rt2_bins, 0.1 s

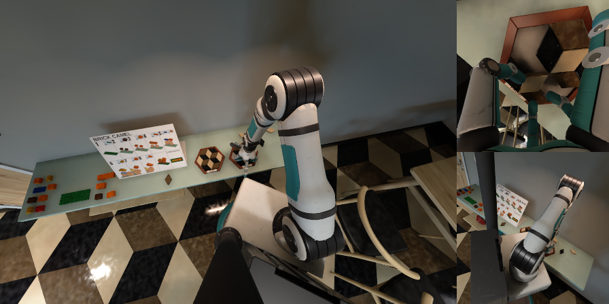R 375 254 38, 0 0 -100, 59 -81 0, 48, tips 0 -32 133, 113 -36 129, 19 26 133, -19 26 133, -113 -37 129. Base. Camera -2 213 937, 38 16 -91, 40 -92 0

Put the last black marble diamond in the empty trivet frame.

0 134 126 136 128 128 128 176 128 128 128 128 128 128 128 128 128 128 128 128 128 128 128 128 128 128
